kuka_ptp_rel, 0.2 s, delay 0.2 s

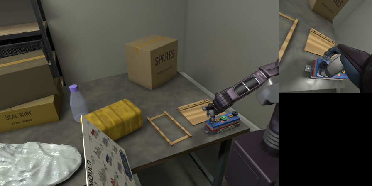R joints 125 25 -125 126 68 -71 118, 459 -65 82, 0 0 -100, 96 -27 0, 36, tips 13 15 104, 20 63 105, 5 64 105, -9 34 55, -18 32 50. Torso joints 480. Base. Camera -256 405 741, 84 -14 -52, -20 -98 -7

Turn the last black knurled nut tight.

GRIP(35.8)
